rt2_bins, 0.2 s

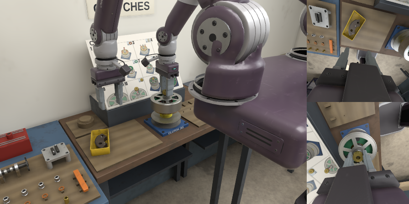R 470 3 158, -1 -1 -100, -100 8 1, 31. L 439 263 195, -1 1 -100, 0 -100 -1, 52. Base. Camera -197 532 532, 74 -51 -44, -57 -82 -1

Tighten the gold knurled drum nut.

0 128 128 129 128 128 121 255 128 128 128 128 128 128 113 128 128 128
